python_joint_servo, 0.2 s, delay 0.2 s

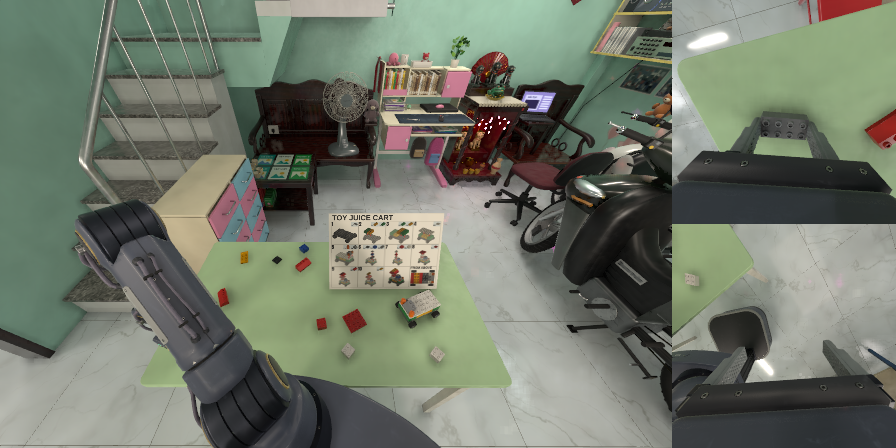R joints 10 -17 -27 115 -25 70 -24, 220 -440 1016, 0 0 -100, -10 -99 -1, 110. L joints 63 33 -24 108 25 24 -7, 117 574 740, 0 0 -100, 99 10 0, 63. Torso joints 486. Base. Camera 47 34 1506, 67 30 -68, 40 -91 0
right.servo_j([0.171, -0.291, -0.464, 2.001, -0.431, 1.216, -0.414])
right.gripper.move(0.110)
left.servo_j([1.093, 0.571, -0.425, 1.878, 0.441, 0.419, -0.123])
left.gripper.move(0.063)
torso.move(0.486)
base.move(0.000, 0.000, 0.000)

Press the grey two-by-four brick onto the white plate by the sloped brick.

left.servo_j([0.964, 0.459, -0.476, 1.993, 0.348, 0.409, -0.109])
left.gripper.move(0.051)
